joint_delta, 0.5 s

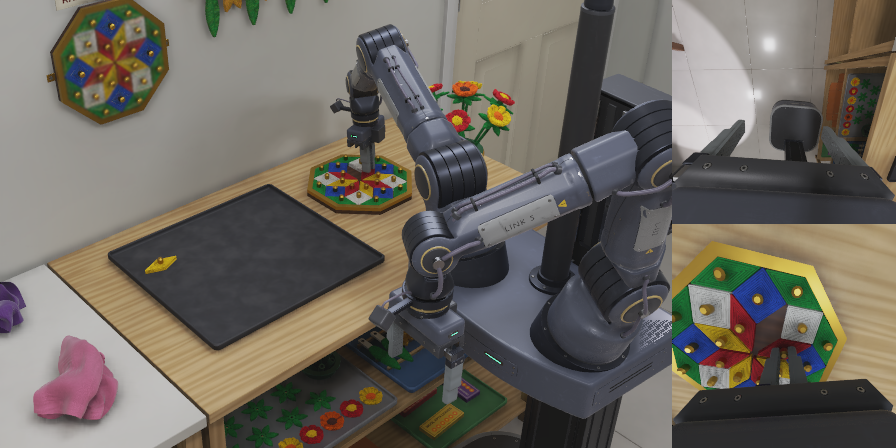R joints 107 49 -8 59 12 57 -49, -145 -709 37, -4 8 -100, -93 -38 0, 11. L joints -16 20 3 102 -22 66 29, 422 140 280, 0 0 -100, 0 -100 0, 110. Torso joints 531. Base. Camera 1109 868 1189, -49 -67 -55, -81 59 0

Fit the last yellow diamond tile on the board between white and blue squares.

R499499500502500499500521
